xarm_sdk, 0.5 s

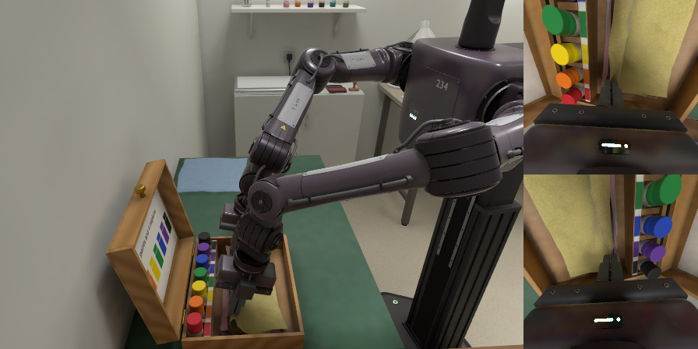R 613 27 59, 25 -4 -97, 96 -15 25, 2. L 641 205 60, 26 -4 -97, -95 15 -26, 2. Base. Camera 697 724 681, -18 -85 -50, -98 21 1
right.set_servo_cartesian([612.6, 27.1, 59.2, 165.3, 0.0, 81.0])
right.set_gripper_position(16)
left.set_servo_cartesian([640.7, 205.3, 60.1, -165.0, 0.2, -98.8])
left.set_gripper_position(13)
base.move(0.0, 0.0, 0.0)

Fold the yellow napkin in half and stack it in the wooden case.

right.set_servo_cartesian([623.6, 25.8, 45.1, 165.2, 0.1, 80.9])
right.set_gripper_position(1)
left.set_servo_cartesian([651.8, 204.1, 46.5, -164.9, 0.3, -98.8])
left.set_gripper_position(0)
base.move(0.0, 0.1, 0.0)
